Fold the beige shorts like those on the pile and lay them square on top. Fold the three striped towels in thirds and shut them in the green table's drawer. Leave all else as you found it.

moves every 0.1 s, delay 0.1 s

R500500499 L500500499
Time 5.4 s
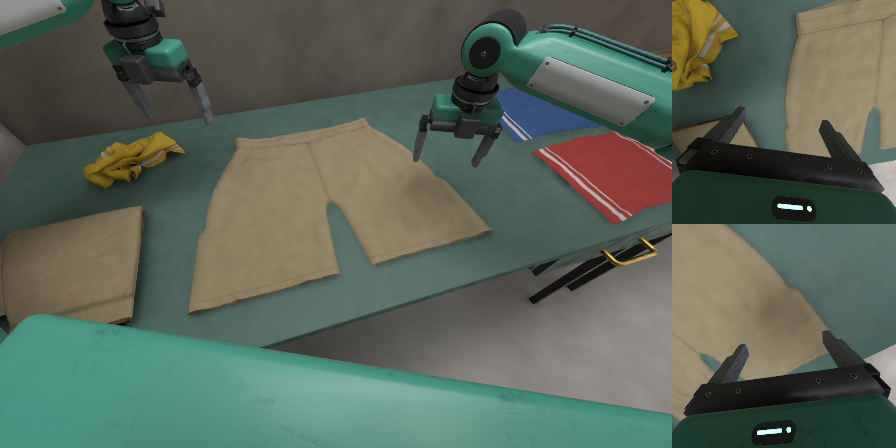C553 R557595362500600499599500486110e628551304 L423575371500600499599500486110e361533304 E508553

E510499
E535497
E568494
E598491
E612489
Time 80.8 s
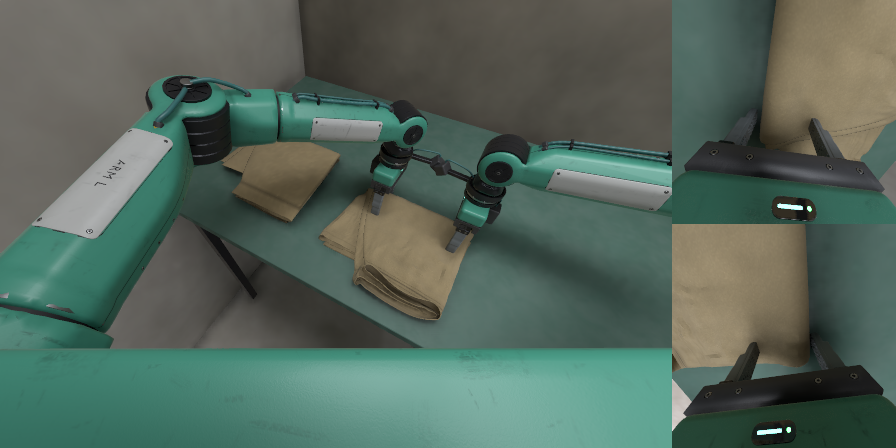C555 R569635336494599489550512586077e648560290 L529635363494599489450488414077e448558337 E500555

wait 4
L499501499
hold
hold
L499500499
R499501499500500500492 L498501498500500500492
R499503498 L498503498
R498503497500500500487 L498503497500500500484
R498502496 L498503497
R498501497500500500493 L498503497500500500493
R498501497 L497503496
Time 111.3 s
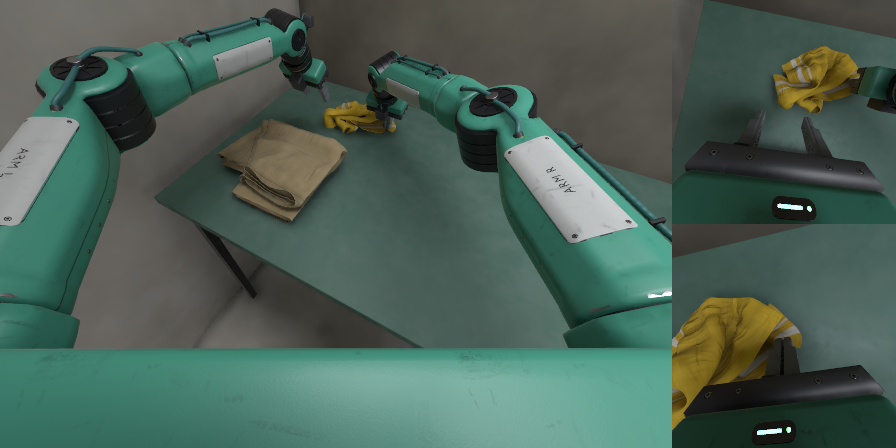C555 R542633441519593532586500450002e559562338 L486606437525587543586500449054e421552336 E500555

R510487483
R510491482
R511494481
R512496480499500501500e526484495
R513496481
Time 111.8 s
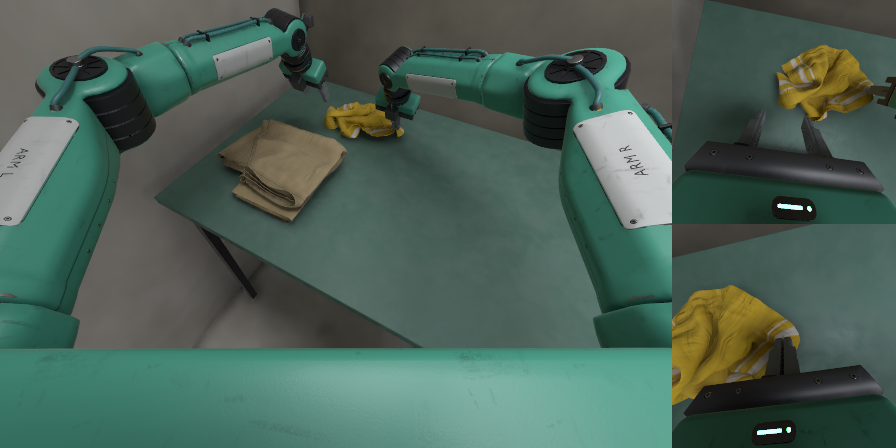C555 R547628432519593532586500450002e578550337 L486606437525587543586500449054e421552336 E500555

R513496481
R513497480499500500500
R513497480
R514498479
R515498480499500501500
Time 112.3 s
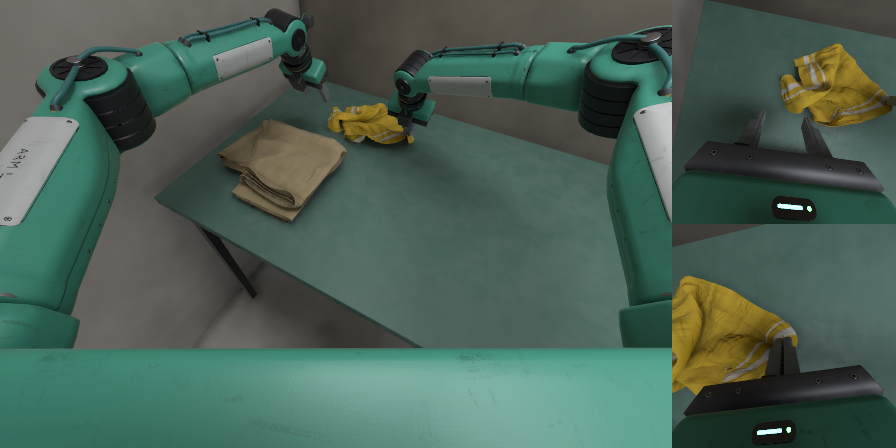C555 R554627422518593531586500450002e592543333 L486606437525587543586500449054e421552336 E500555

R516499479e520491492
R514500481
R512500484
R509500488499500500500
R507500492
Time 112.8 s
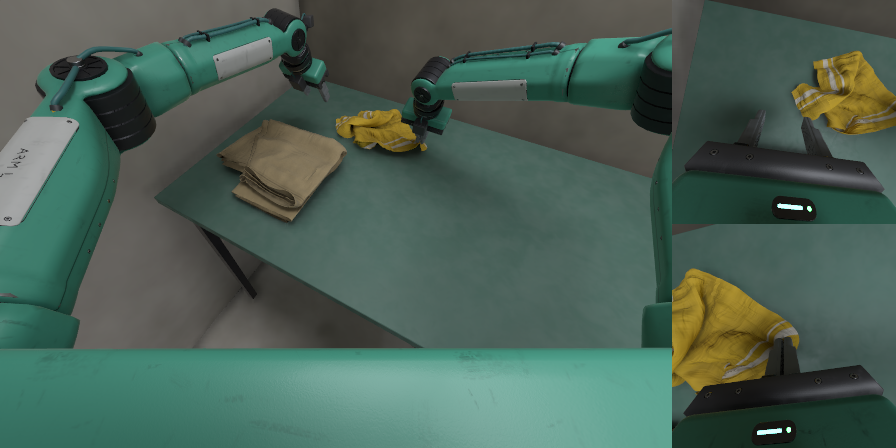C555 R562626413517594530587500450002e603538328 L486606437525587543586500449054e421552336 E500555

R503500495
hold
hold
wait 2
R500500495 L502499495
R500500490 L504499491
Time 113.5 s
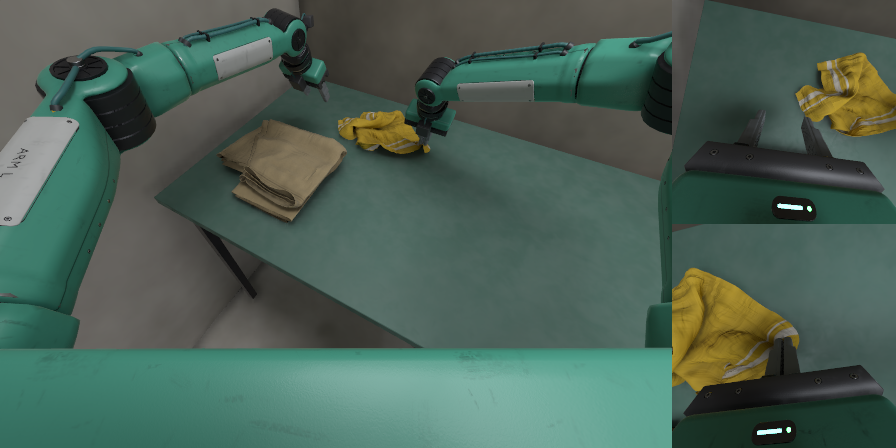C555 R563626411517594530586500450002e606538327 L486606437525587543586500450054e421552336 E500555

R501499485 L506498487499500501500
R501499480499500500500 L509497483498500501500
R502498476e518504491 L512496480498500501500
R503498474499501501500e520503489 L512496478498500501500
R503499473 L512496477498500501500
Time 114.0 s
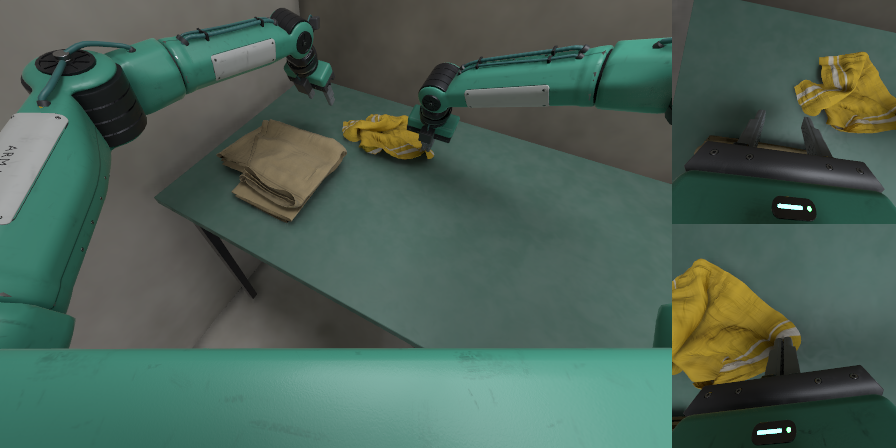C555 R564626403517594529587499450002e612537323 L490605430524588541586500450054e419549336 E500555

R503499473 L513497476498500501500
R503499472499500500500 L513497476498500501500
R504499472 L513497477497500501500e502492500
R504499473 L513498478497500502500e503491499
R503499473499500501500 L513499477e503492500
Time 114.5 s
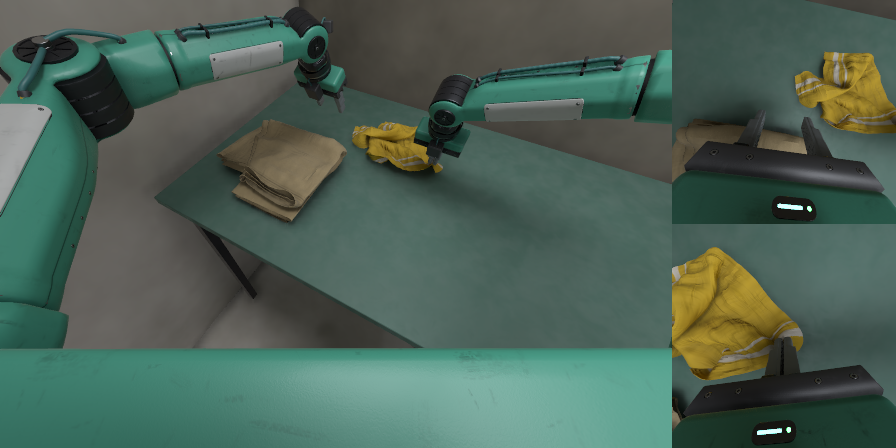C555 R566625388517595528586500449002e621535317 L497603419522590538586500450054e417545335 E500555

R504500473 L512499477498500501500
R504500473499500501500 L512500478497500501500
R505500473e513498488 L513501479
R505500472498500500500e511497489 L513501478498500501500
R505500472498500500500e515505487 L511500478498500502500
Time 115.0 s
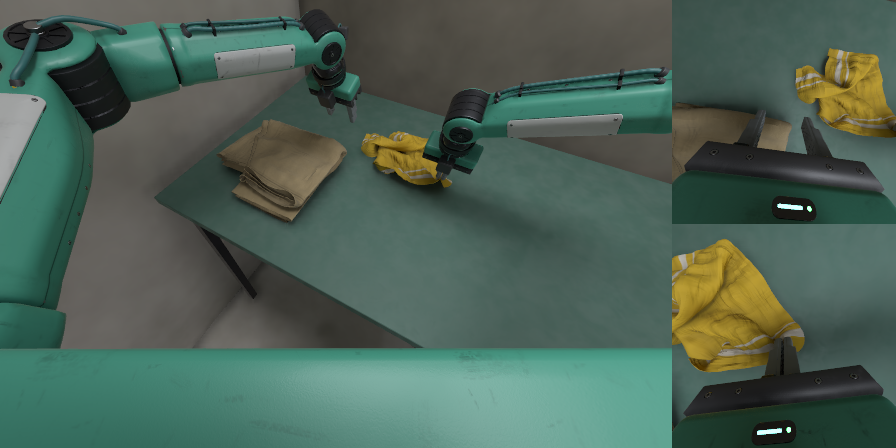C555 R568625374515595527586501449002e629534310 L504603407520592534586500450054e418542335 E500555

R505501473498500501500e517512486 L512500478498500502500
R506501473e517510485 L512500479498500501500
R506500473498500501500e515505485 L512501479497500501500
R506500473e512502486 L511501479497500501500
R507500473498500501500e513501484 L512501479498501501500
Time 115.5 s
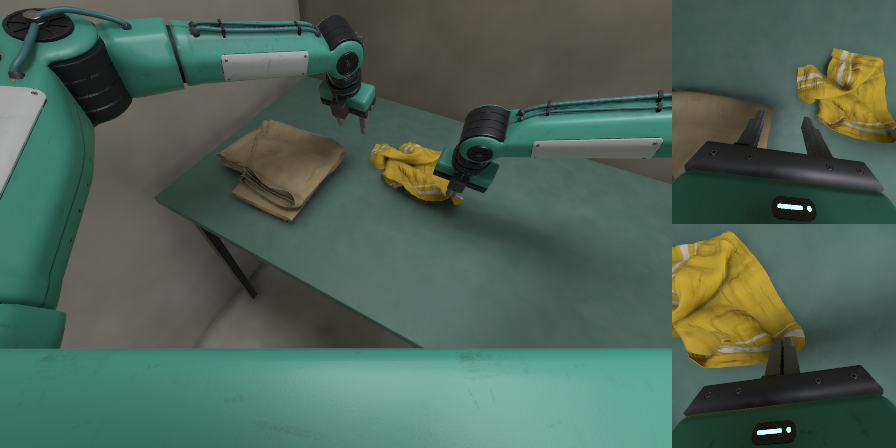C555 R571625360514596524586500450002e637537302 L511603396517594531587500450054e420540335 E500555

R507500473 L512501479498500501500
R507500473498500501500 L512501479498500501500
R507501473 L512501479498500501500
R507501473 L511501480498500501500
R507500473499501501500 L511501480497500501500
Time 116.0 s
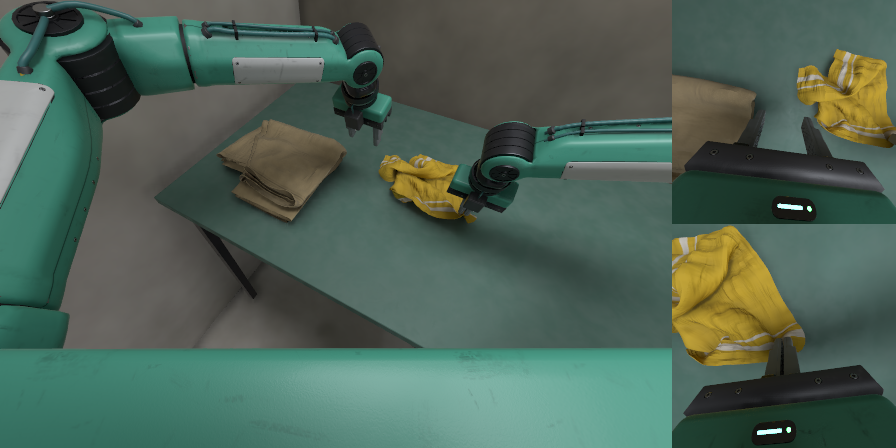C555 R575625346512597521587500450002e645539293 L517603386515595527586500450054e424538336 E500555

R508500474498501501500e515513479 L511501480497500501500e510495500
R507501477 L510502482498500501500
R506501480499500500500 L508501485499500501500
R504500485499500500500 L505501489499500501500
R503500490 L503501493
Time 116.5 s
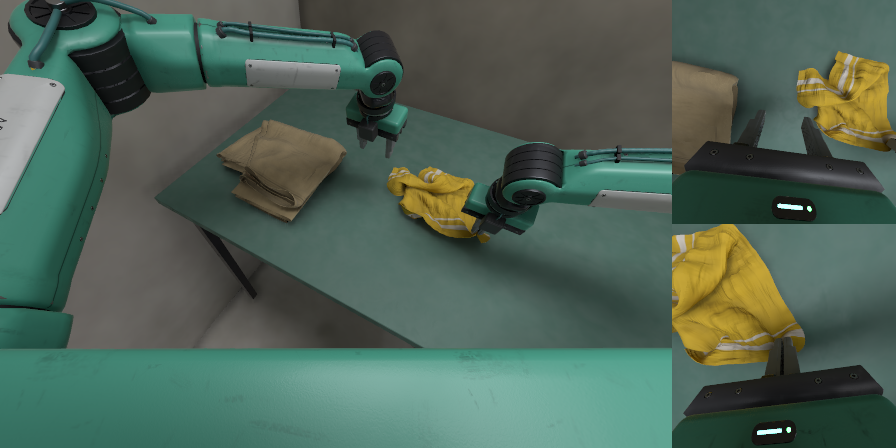C555 R578625333511598519586500449002e651544283 L523604376514596523587500450054e428537336 E500555

R501500495499500500500 L502501496
hold
R499500499
L499500499
hold
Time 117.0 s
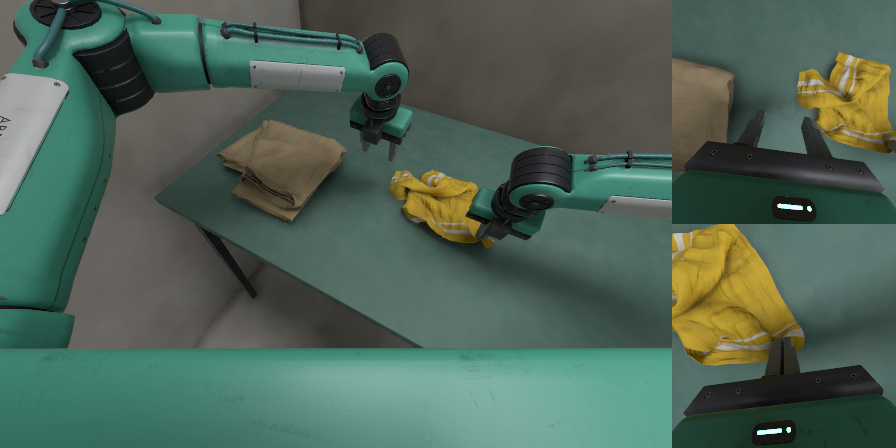C555 R580625331511598518586499449002e653544280 L524604375513596523586500450054e430536336 E500555

hold
hold
L498500499
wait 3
R498497498 L499501496499500500500
R497493496 L499503492
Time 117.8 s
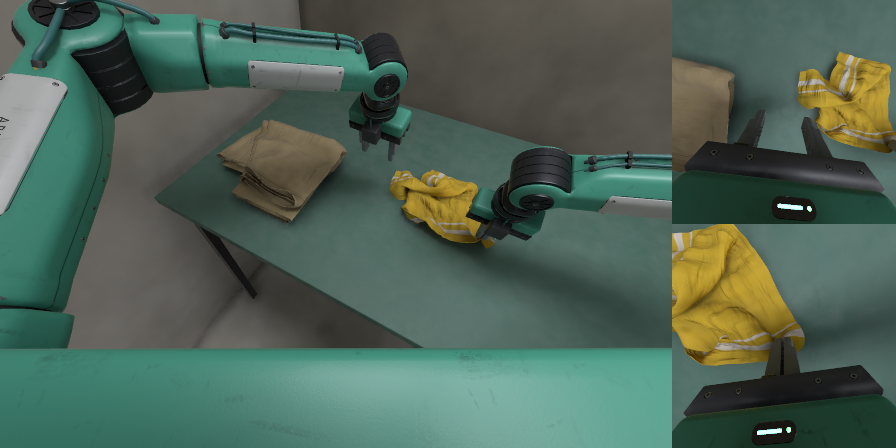C555 R579625331511598518586499449002e653544280 L524604374513597523586500450054e429536336 E500555

R495487493500500501500 L499505488499500501500
R494484491499500501500 L498506485499500501500
R493481490498500501500 L498507482498500501500
R491478490 L498509481498500501500
R491477490498500501500 L498509482497500500500
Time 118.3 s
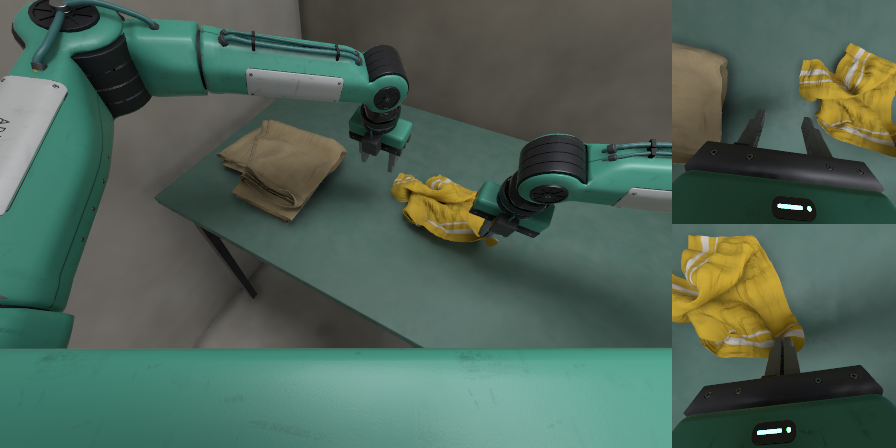C555 R577617327509598516586500450002e653543279 L524607367512597520586500450054e428537336 E500555

R491477490498500501500e498489500 L498508484497500499500
R490476491497500501500e497487501 L499509484496500497500e494504501
R490476492497500501500e496488503 L500509485496500496500
R490477492497500502500e496489502 L500509486495500495500
R489477493497500502500 L500509487495500495500
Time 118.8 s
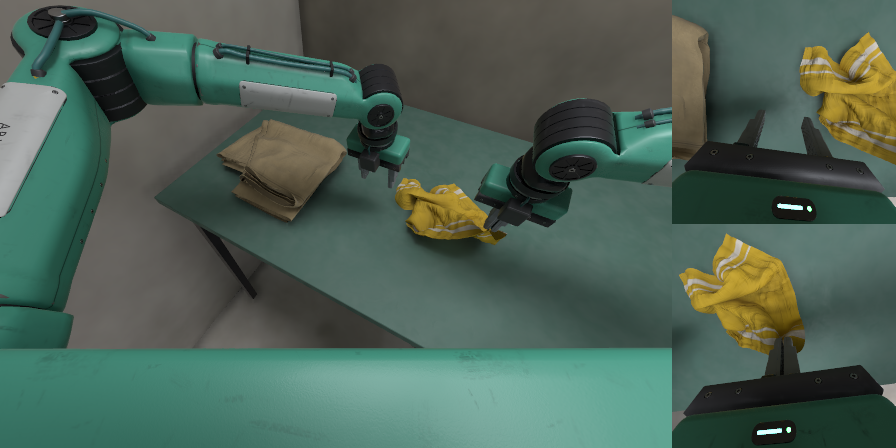C555 R572604323507599512586500450002e652537279 L524611359516598514586493450054e426539336 E500555

R490479494497500501500 L500507489496500495500
R492483495498500501500 L500506491497501496500
R494488496498500501500 L500505493497501497500
R496491498 L500504495498500498500
hold
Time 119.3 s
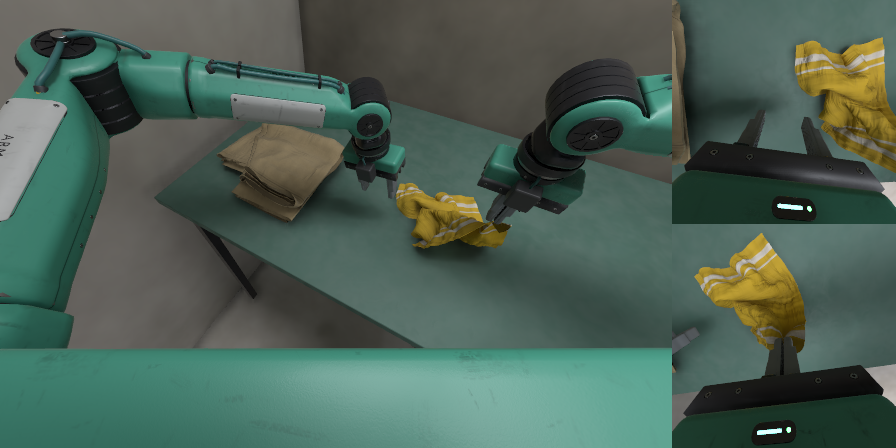C555 R568594320505600508587500450002e651532280 L524615355523597507585484450054e422545336 E500555

R499499499
hold
hold
hold
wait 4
R502502497500501501500 L501500496
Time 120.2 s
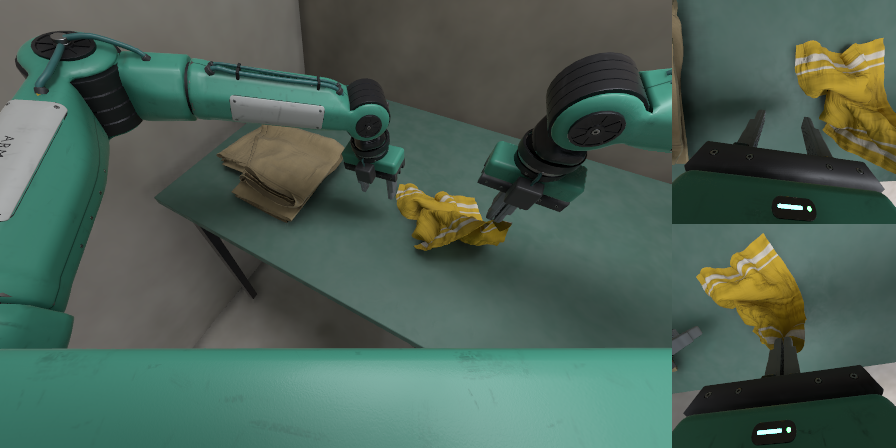C555 R568594320505600507587500450002e650532280 L524615354523597507585483450054e421545336 E500555

R505504496501501502500 L503500492500500501500
R509506494501500503500 L506501487500500502500
R512508493501500504500 L508502484499500503497
R514510491501500505500 L510502482499501503500
R515512491502500505500 L511502480499501503500
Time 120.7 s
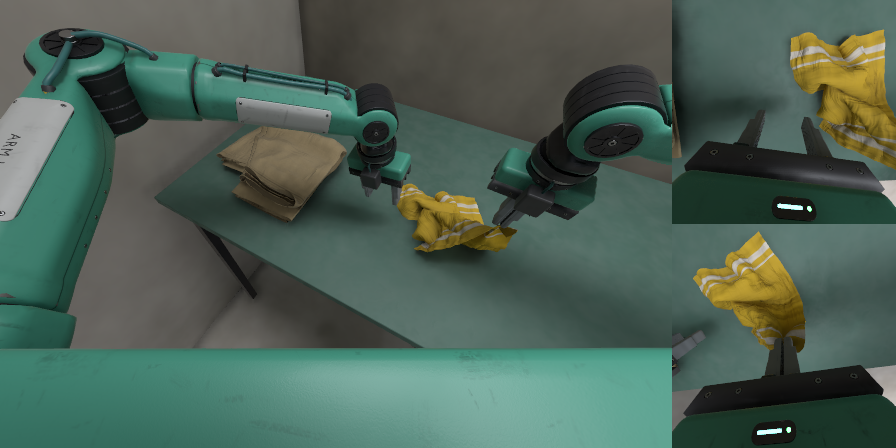C555 R571596319500600509586504449002e655537273 L526616350521598506586485450052e425545337 E500555

R515513491502500505500 L512503480499500504500
R514513492502500505500 L513504481499500504500
R512514493501500505500 L514504482499501504500e525494500
R511515493501500505500 L515505483500500504497e524496500
R511516493501499505500 L515505484500500504500e525500500
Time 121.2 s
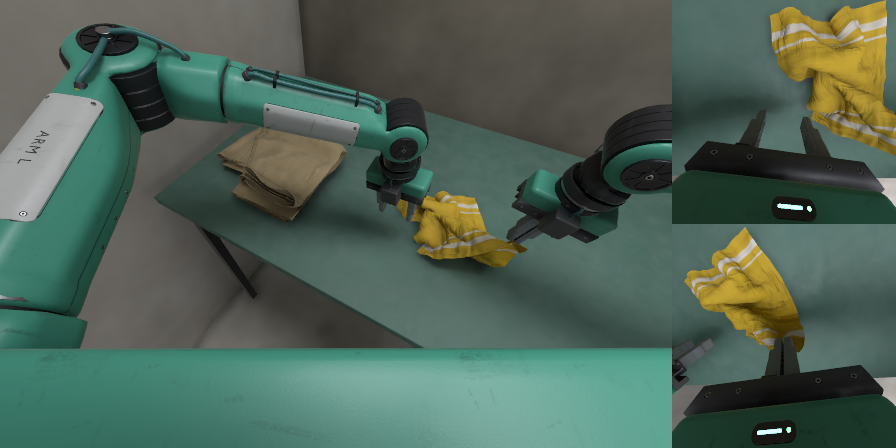C555 R579603315491599511585514450002e661548256 L533617340514599504586490450051e435543337 E500555

R511517493501499504500 L515507484500500504500e526500499
R510517494501500504500 L515509484500500504500
R508517494500500504500 L515509485500500504500
R506516496500500504500 L514508488500500504500
R505514497501500503500 L512507490500500503500
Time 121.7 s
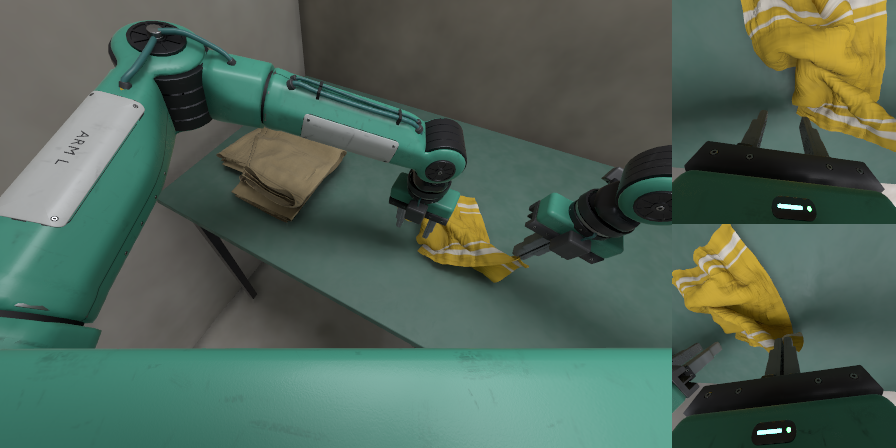C555 R584612312482598513584522451002e662556242 L542621332506600504586497450048e449543337 E500555

R503510497501500502500 L508506492500500502500
R501507497500500502500 L505504494
R500504498 L502502497500500501500
hold
hold
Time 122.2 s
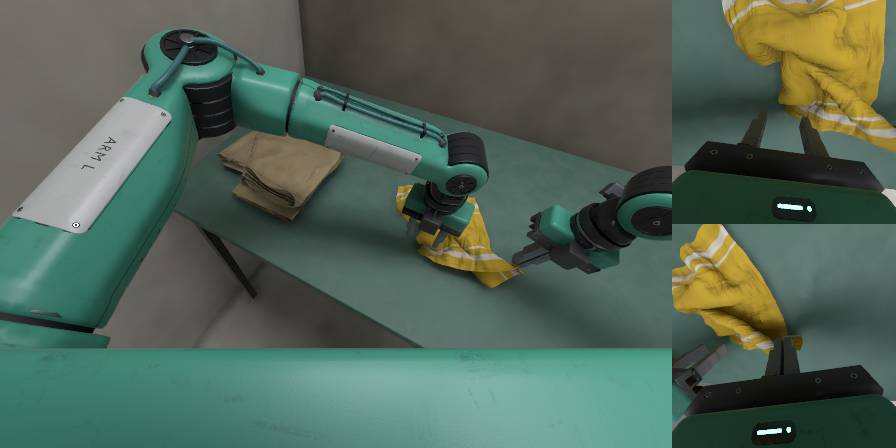C555 R586617311478597513583526451002e662558236 L546623329502600503587500450048e456545336 E500555

hold
hold
L501501498
L503503497
L506506495499500500500
L507507494
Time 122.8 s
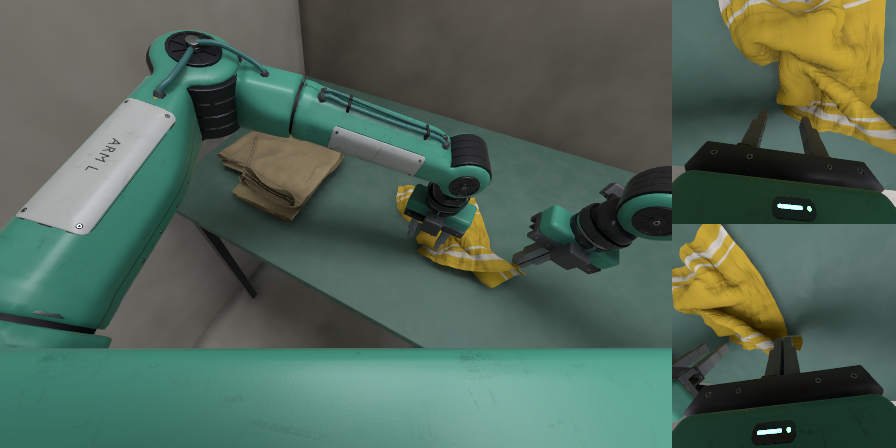C555 R587617311478597513583526451002e662558236 L547624328501600503587500450048e457545336 E500555

L507509494499500501500
L506510494499500501500
L505511495
L503511497499500500500
L502511498
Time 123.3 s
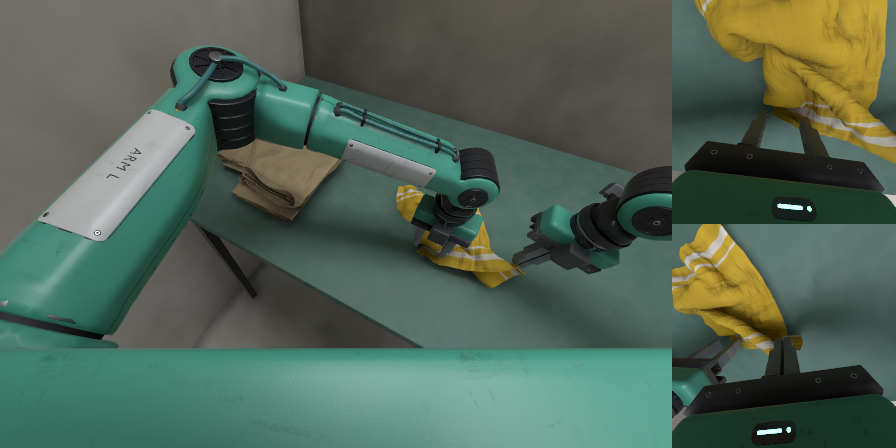C555 R586617311478597513583526451002e662558236 L551629326500600501586501450048e462549335 E500555

L502512498
L501512498
L500511498e504503499
L499509499
L499506499500500500497
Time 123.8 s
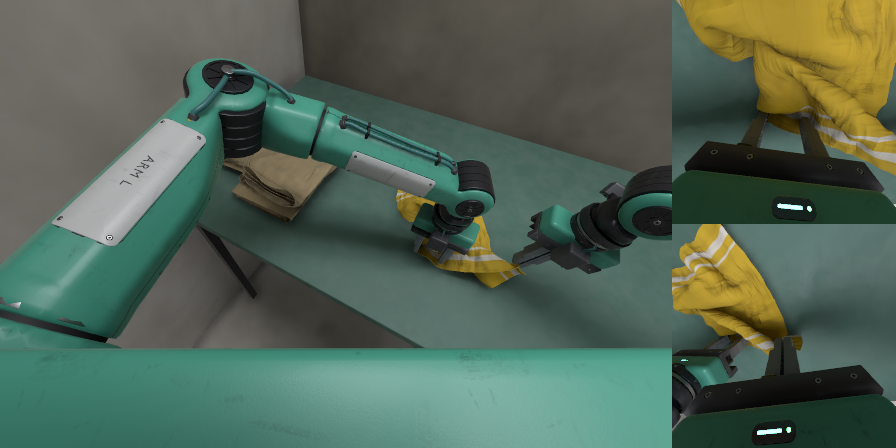C555 R586616311478597513583526451002e662558236 L552635325500600500586500450048e464552334 E500555

L499503499500500500509
hold
hold
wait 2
L499503500500500500492
L500504499500500500490
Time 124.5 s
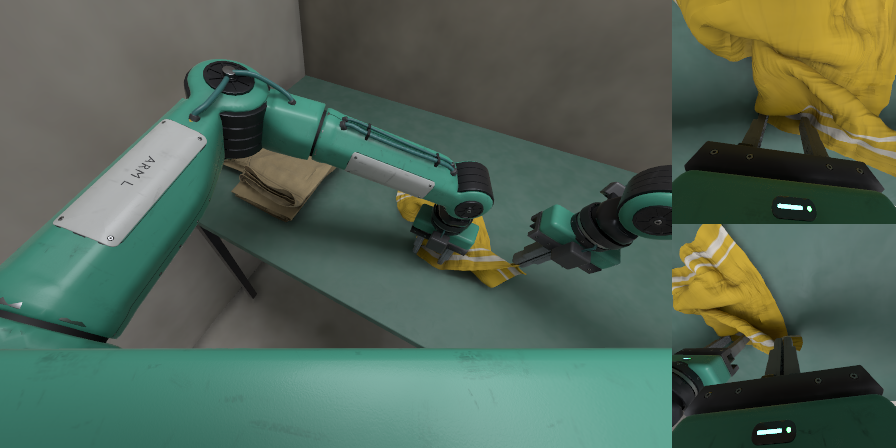C555 R587616311478597513583526451002e662558236 L552636325500600500586500450047e464552335 E500555

L500504499500500500490
hold
L499504500501500501497
hold
hold
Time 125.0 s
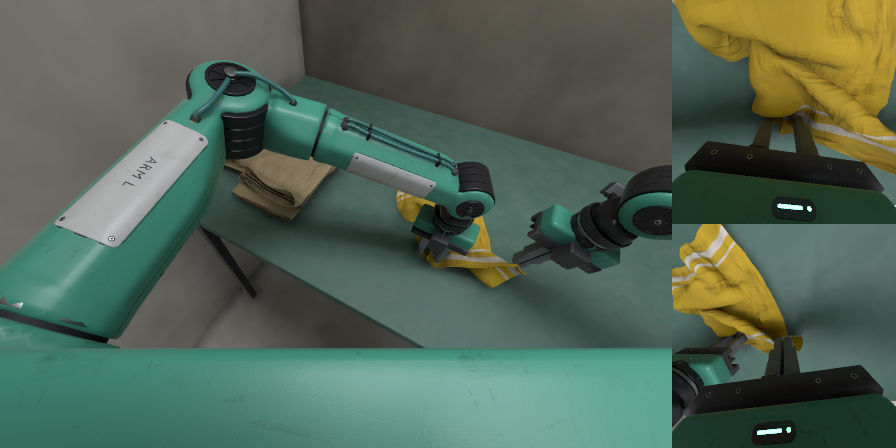C555 R587616311478597513583526451002e662558236 L553636325500600500586500450029e465553334 E500555

L498504500500500500495
hold
L498504500501500500497
hold
L498504500501500501494
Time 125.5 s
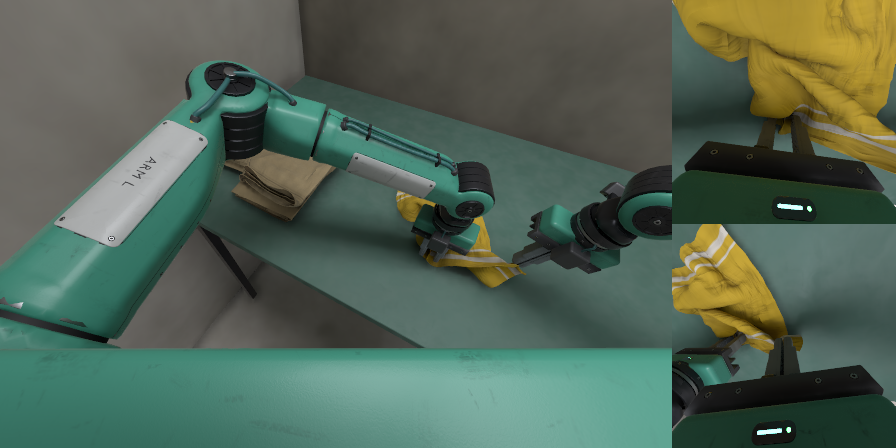C555 R586616311478597513583526451002e662558236 L553636325501600500586499450022e465553334 E500555

hold
L498504500500500500492
L498504499500500500492
L498504500
L498504500501500501495
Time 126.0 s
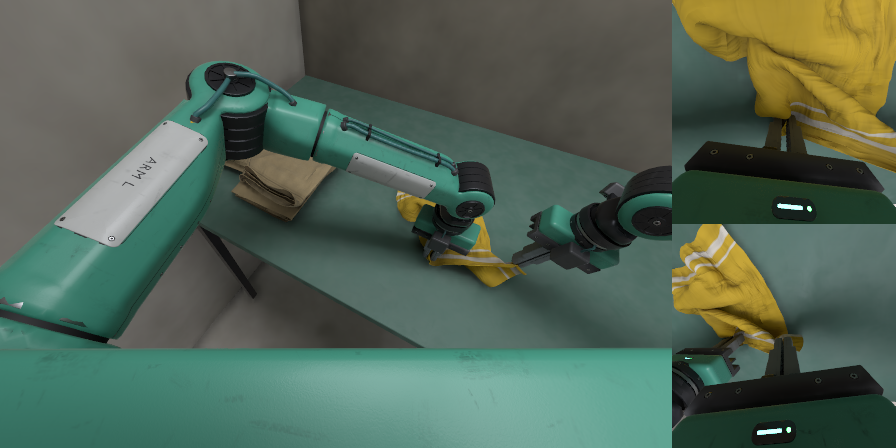C555 R586617311477597513583526451002e662558236 L553635325501600499586499450008e465553334 E500555

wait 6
L498504500
hold
hold
R501498499 L498500500500500500500
R502496498 L498494500499500499500
R503494498 L498487500499501498500
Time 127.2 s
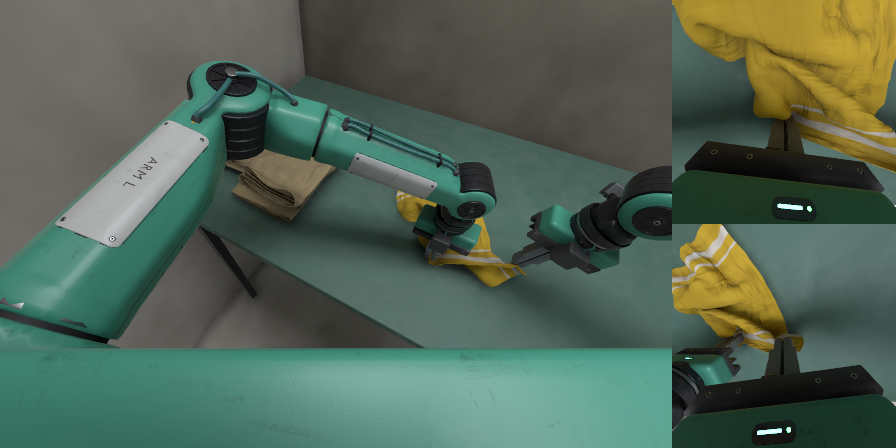C555 R586616311477597513583526451002e662558236 L553635325501600500587499450003e465553334 E500555

R503492498 L499480501499501497500
R504490498 L500475502498500496500
R504488499 L501471503497500495500e490487502
R504487500 L502470504497500495500e489489502
R504486500 L503470504497500496500e492490501
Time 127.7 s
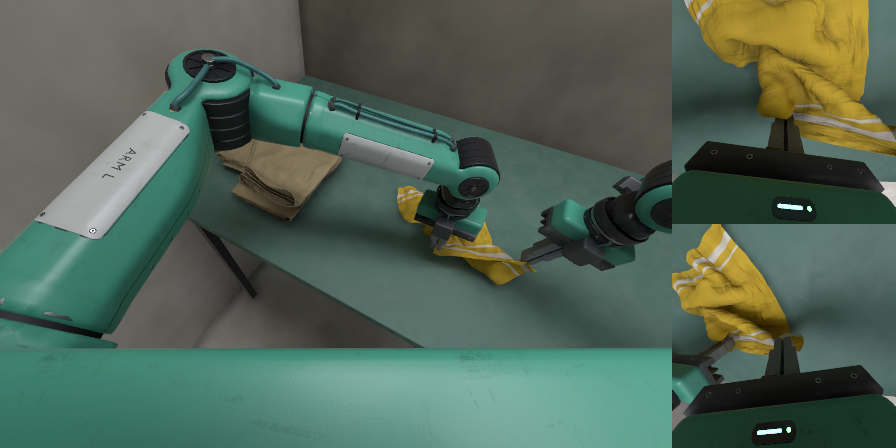C555 R588612310478597513583526451002e662559234 L554624326507600496586492450003e460549335 E500555

R505485502 L504471506498500496500
R505484503500500499500 L505472508498500496500
R505482505 L505472510498500496500
R505481506 L505473511498500496500
R506480507 L506472511498500496500
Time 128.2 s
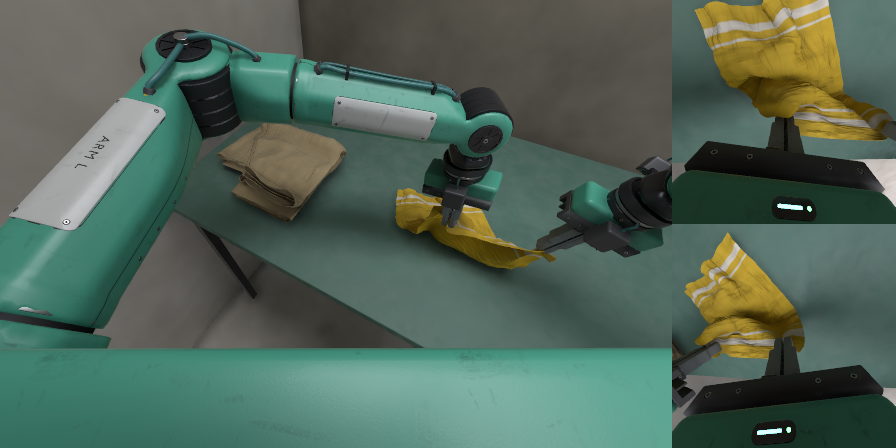C555 R591604312478597513583525451002e662559234 L556608330515599492585483450003e456544336 E500555

R506479507500500499500 L507472511498500496500
R505478507 L506472511498500497500e502489498
R504478507 L505472510499500498500
R504477507 L506472509
R504476507 L506472508
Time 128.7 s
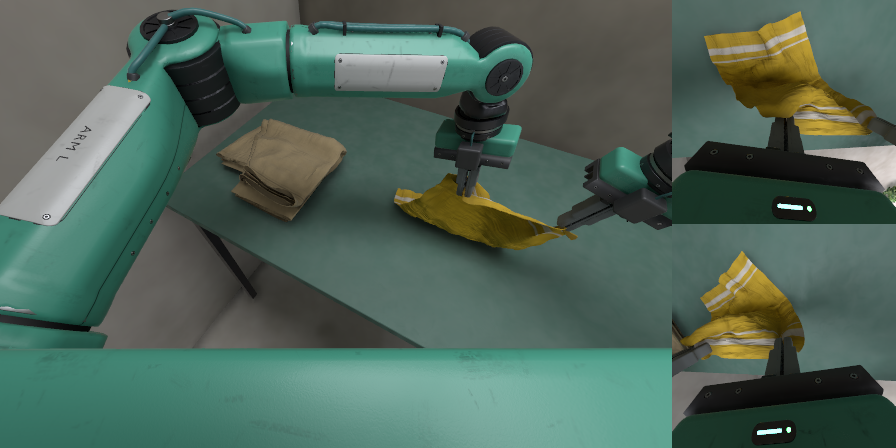C555 R595592317479597513584525451002e662557238 L560593336520597488584476451003e456539335 E500555

R504474508 L505473508
R504474508 L504473508
R504476507 L503475507
R503479505 L503479506
R502484503 L502485504e505491497
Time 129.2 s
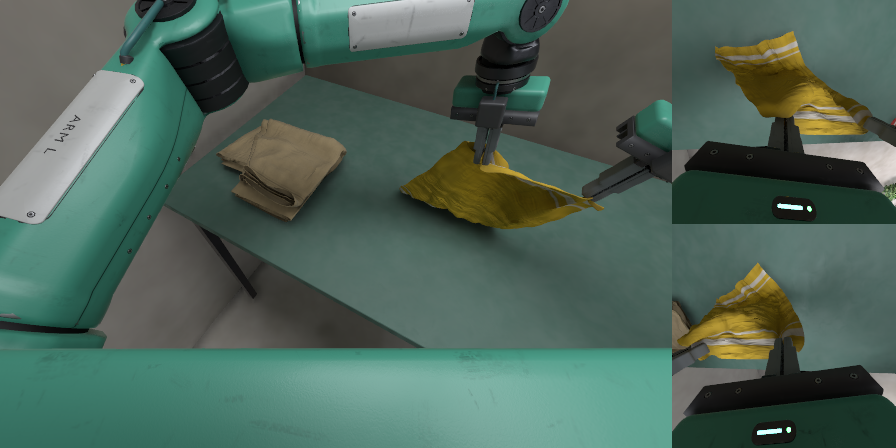C555 R597578321479597513584525451002e662553243 L563578341521597488584476451003e460534333 E500555

R501490502 L501490502e503493498
R500495501 L500495501e501496499
hold
L499500499
hold
